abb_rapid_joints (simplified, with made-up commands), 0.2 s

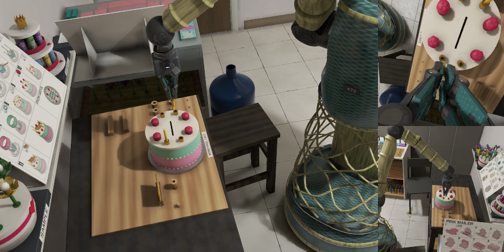R joints 153 -10 -38 114 29 -54 81, 598 -454 221, -1 -1 -100, 76 -65 0, 6. Torso joints 522. Camera 1337 366 1104, -50 -52 -69, -64 76 -11
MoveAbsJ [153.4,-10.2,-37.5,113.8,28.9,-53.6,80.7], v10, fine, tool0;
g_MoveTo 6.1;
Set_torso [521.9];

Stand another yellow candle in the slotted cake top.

MoveAbsJ [151.9,-12.7,-34.4,111.4,31.2,-55.0,84.2], v300, fine, tool0;
g_MoveTo 0.3;
